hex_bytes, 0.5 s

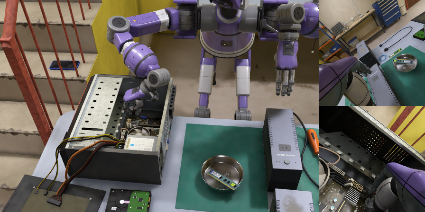R -187 1149 1146, -7 100 2, -99 -8 15, 2, tips 15 34 124, 16 58 125, 7 45 63, -10 42 56. L 345 885 1002, 0 100 0, 15 0 99, 96, tips 15 12 123, 21 -106 124, 4 -106 125, -13 -107 122. Camera 1194, -5 70 71, 100 7 0

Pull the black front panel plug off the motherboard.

74E7A583B9916287F6FFF800800800800800800800800800800800800800800800800800800000800800800800800800800800800800800800
